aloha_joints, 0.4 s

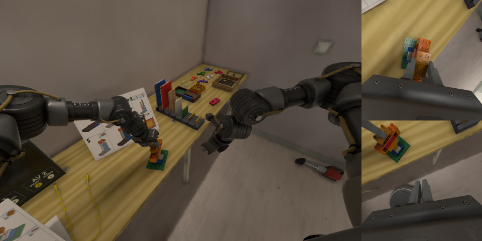R joints 99 40 -108 130 -62 -23 -37, 478 -184 203, 35 24 -91, 55 -83 0, 6. L joints 94 12 -117 85 -44 2 -32, 593 39 129, 16 -30 -94, -31 -92 24, 30. Torso joints 778. Base. Camera 132 -15 700, 73 -13 -67, -18 -98 0
[1.641, 0.213, -2.047, 1.487, -0.774, 0.033, -0.558, 0.27, 1.725, 0.693, -1.878, 2.277, -1.074, -0.394, -0.653, 0.06, 0.778, 0.000, 0.000, 0.000]

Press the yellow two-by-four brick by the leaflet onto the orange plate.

[1.643, 0.191, -2.053, 1.478, -0.792, 0.025, -0.548, 0.00, 1.724, 0.695, -1.877, 2.275, -1.072, -0.393, -0.657, 0.07, 0.778, 0.000, 0.000, 0.000]
